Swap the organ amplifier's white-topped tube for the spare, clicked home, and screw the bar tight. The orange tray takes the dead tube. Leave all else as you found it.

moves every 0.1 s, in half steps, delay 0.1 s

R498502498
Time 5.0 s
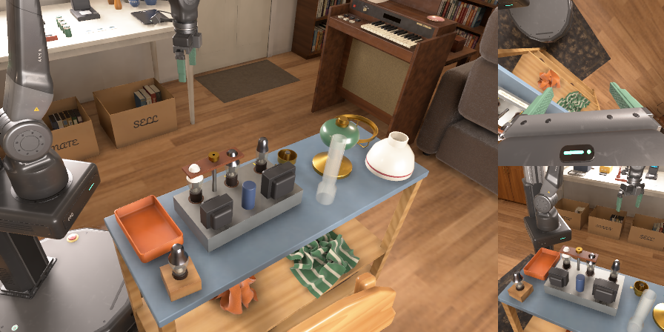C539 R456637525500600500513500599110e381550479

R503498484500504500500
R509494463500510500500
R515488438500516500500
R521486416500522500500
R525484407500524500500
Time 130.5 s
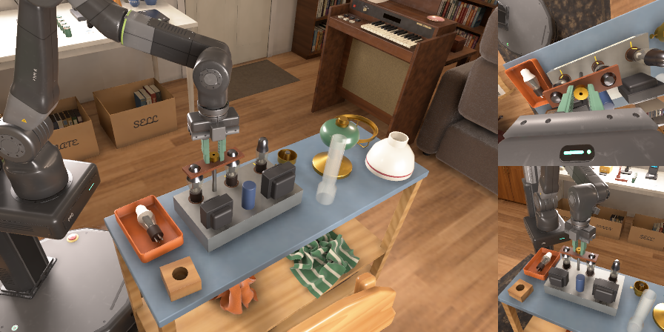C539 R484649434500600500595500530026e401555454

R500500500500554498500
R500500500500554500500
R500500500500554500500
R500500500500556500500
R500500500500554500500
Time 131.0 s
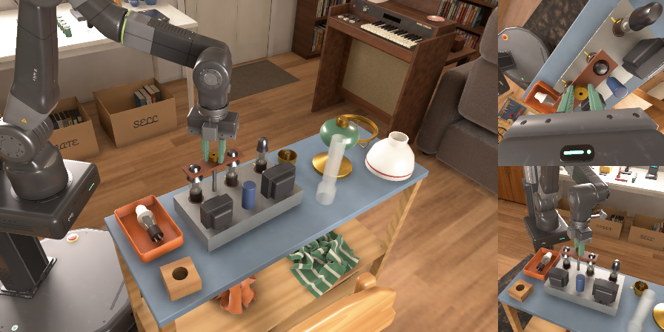C539 R484649434500600500598500480026e401555454

R498502500500492500500
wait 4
R498502500500500500516
hold
hold
hold
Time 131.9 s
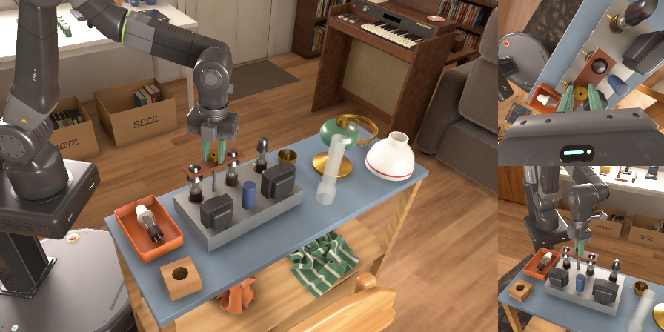C539 R484649434499600500598501478026e401555454

hold
hold
R498498502
R498478502
R498456502500500498540
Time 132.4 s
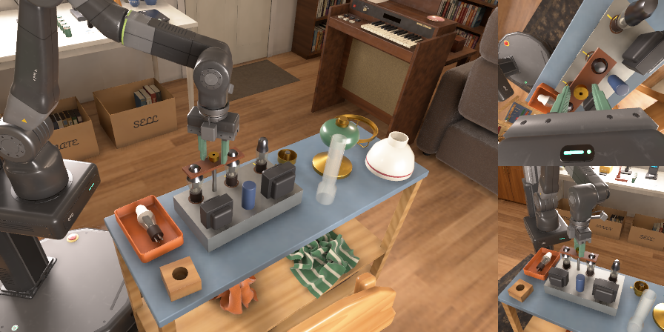C539 R484649434499600500598501478042e401555454

R495440503500500498540
R493428505500500500540
R490420510500500500540
R487418516500500500532
R487430516
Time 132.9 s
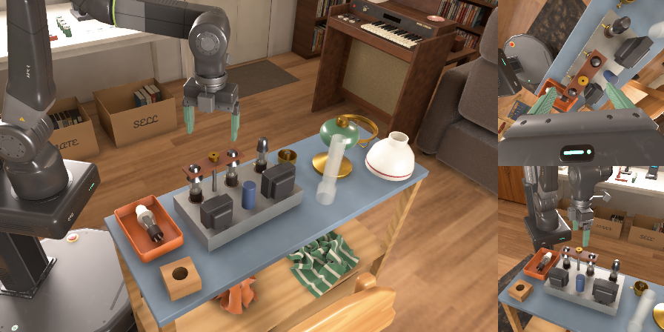C539 R482629436500600500598500478107e395552455

R490450510
R493474505
hold
hold
hold
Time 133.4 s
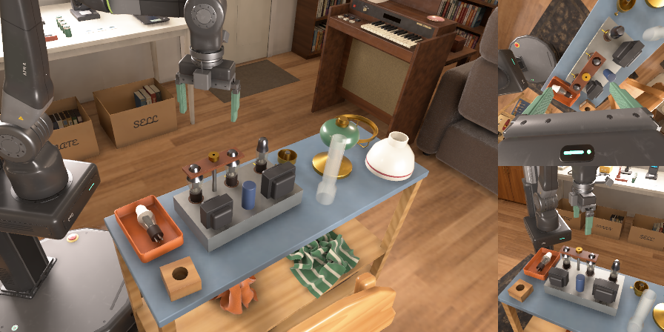C539 R481620438500600500598500478110e390550456

hold
hold
hold
hold
hold
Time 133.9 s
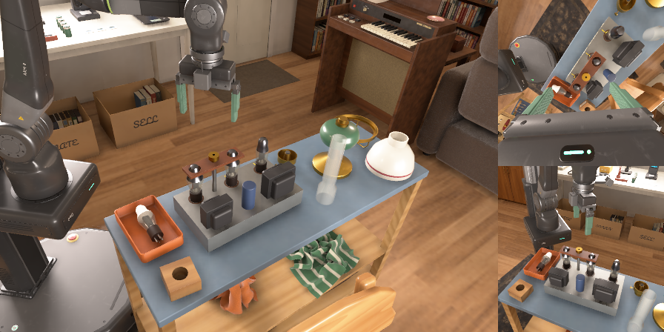C539 R481620438500600500598500478110e391550456

hold
hold
hold
hold
hold
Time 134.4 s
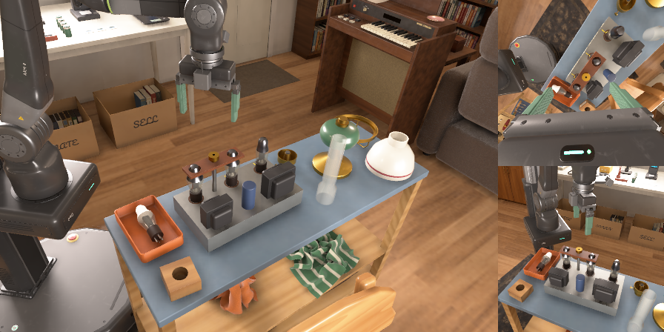C539 R481620438500600500598500478110e391550456

done
